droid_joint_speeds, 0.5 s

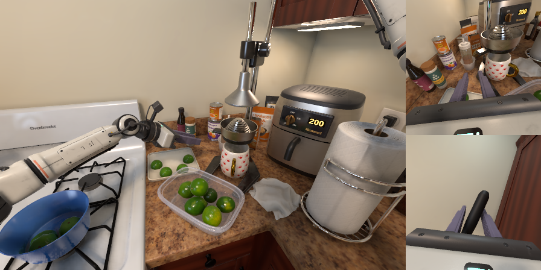R joints 109 14 -39 38 -126 29 -14, 778 -198 1609, 91 27 31, 22 -96 18, 44. L joints 78 28 -73 65 -76 38 -32, 720 29 1055, 52 -72 -46, -81 -59 0, 31. Torso joints 382. Base. Head 0 29. Camera 161 0 1378, 88 0 -48, 0 -100 0

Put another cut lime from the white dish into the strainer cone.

[0.00, 0.00, 0.00, 0.00, 0.00, 0.00, 0.00, 0.65, 0.00, 0.00, 0.00, 0.00, 0.00, -0.01, 0.01, 0.81, 0.000, 0.000, 0.000, 0.000, 0.00, 0.00]
